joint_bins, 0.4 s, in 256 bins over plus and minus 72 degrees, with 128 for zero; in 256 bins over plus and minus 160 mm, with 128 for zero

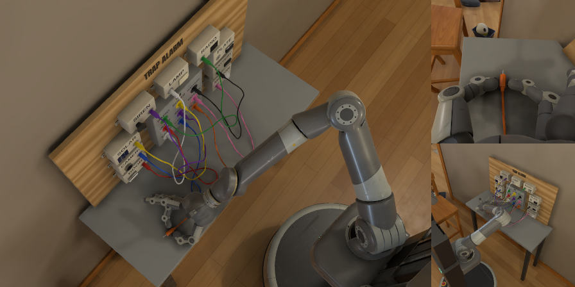R joints 26 55 68 118 59 0 -42, 523 443 12, 18 82 -54, 98 -12 14, 18, tips 0 -22 158, 30 124 157, 0 20 160, -30 125 157. Torso joints 502. Base. Camera 234 574 1490, 26 -28 -92, -70 -71 3

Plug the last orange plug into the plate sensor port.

128 128 128 128 128 128 128 15 128 132 128 128 128 128 128 123 128 128 128 128 128 128 128 128
